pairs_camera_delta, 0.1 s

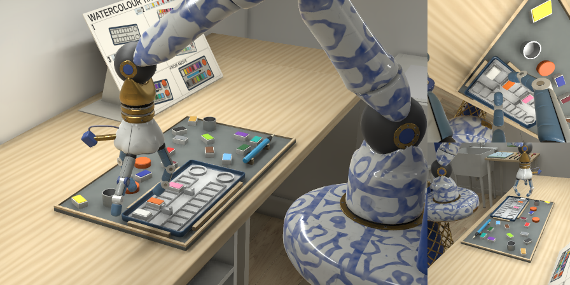R -136 89 1344, 0 91 42, 30 -40 86, 96, tips 0 -112 126, 24 14 147, -25 14 146. Base. Camera 716, 0 -91 -42

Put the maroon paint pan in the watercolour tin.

position x=+11 y=-21 z=+42 rotation rx=+0.2 ry=-15.6 rz=-7.6 grip=+1 thumb thumb_x=+0 thumb_y=+0 thumb_z=+0 index index_x=+0 index_y=+0 index_z=+0 middle middle_x=+0 middle_y=+0 middle_z=+0 | base forward=+0 left=+0 turn_left=+0.0
